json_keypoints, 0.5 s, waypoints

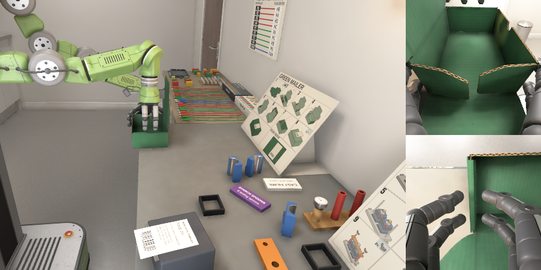R 552 -89 941, 0 -5 -100, -3 100 -5, 23, tips 18 -19 146, 18 19 147, -18 19 147, -18 -19 146. L 548 98 880, 0 -95 -32, -100 0 0, 126, tips 19 81 143, 18 -81 142, -18 -80 143, -18 81 143. Base. Camera 539 -1066 1353, 20 89 -41, 98 -18 7
{"right": {"points": [552.4, -83.5, 1060.6, 552.7, -110.3, 941.7, 551.5, -67.7, 939.7], "thumb": [18.4, -19.5, 146.4], "index": [18.4, 19.2, 146.8], "middle": [-18.4, 19.5, 146.6], "ring": [-18.4, -19.0, 146.5]}, "left": {"points": [548.6, 211.9, 918.5, 475.3, 98.3, 880.3, 621.4, 97.9, 880.6], "thumb": [18.6, 81.0, 143.0], "index": [18.4, -80.7, 142.5], "middle": [-18.4, -79.9, 143.1], "ring": [-18.4, 80.5, 143.0]}, "base": [0.0, 0.0, 0.000]}

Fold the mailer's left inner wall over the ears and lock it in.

{"right": {"points": [552.2, -87.4, 1058.2, 552.9, -108.7, 939.5, 552.2, -83.9, 937.6], "thumb": [18.4, -9.8, 146.4], "index": [18.4, 9.9, 146.8], "middle": [-18.4, 10.2, 146.6], "ring": [-18.4, -9.7, 146.5]}, "left": {"points": [548.5, 211.9, 918.8, 475.3, 98.3, 880.3, 621.4, 97.9, 880.7], "thumb": [18.6, 80.9, 143.0], "index": [18.4, -80.3, 143.1], "middle": [-18.4, -80.8, 143.1], "ring": [-18.4, 81.1, 143.2]}, "base": [0.1, 0.1, 0.000]}
